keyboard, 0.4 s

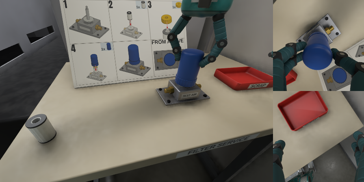R 393 81 247, 13 93 35, 95 -1 -32, 126, tips 0 -75 146, 12 74 147, -12 74 147. L 137 103 291, 0 100 -1, -88 0 48, 43, tips 0 30 145, 12 -30 146, -12 -32 146. Base. Head 0 35. Camera 220, 0 58 82, 100 0 0

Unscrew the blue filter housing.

L> q47 x15
